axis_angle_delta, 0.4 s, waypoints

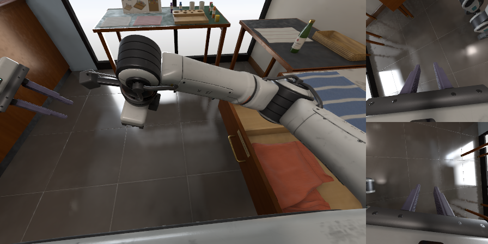R 445 108 295, 38 26 -88, 92 -21 34, 41. L 502 360 294, 23 -40 -88, -92 21 -34, 40. Base. Head -5 52. Camera 144 -7 636, 62 -5 -79, -9 -100 0

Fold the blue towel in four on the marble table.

right position: 0.1 0.0 -0.1; rotation: -0.02 1.00 0.10 0.1
left position: 0.1 0.0 -0.1
base: 10.7 0.0 0.0
head: -0.1 0.0
